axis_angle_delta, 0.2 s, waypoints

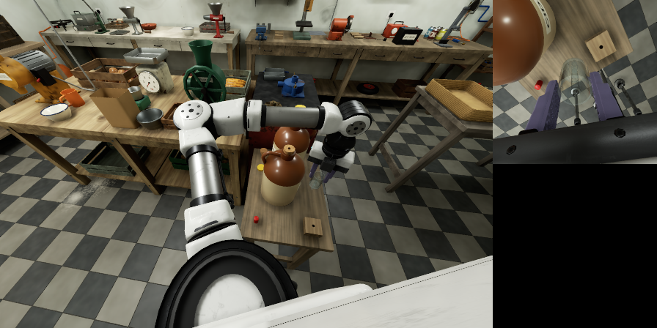R 515 -323 303, 0 0 -100, -64 -77 1, 36. Base. Camera 246 -16 749, 64 -13 -76, -21 -98 0

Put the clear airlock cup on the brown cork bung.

position: 2.8 1.1 4.5; gripper: 3.3
base: 0.0 0.0 0.0
